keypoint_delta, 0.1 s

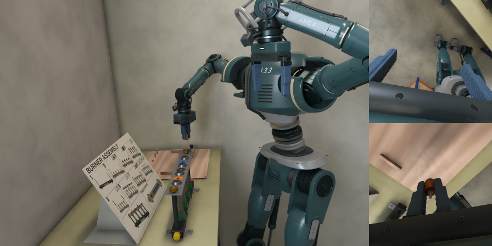R -29 450 1570, -1 100 1, 70 0 72, 15. L 222 140 894, 0 100 -1, -39 0 92, 110. Base. Camera 615, -2 24 97, 100 8 0

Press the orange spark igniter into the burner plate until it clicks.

R496487446510500511488500490 L500500500
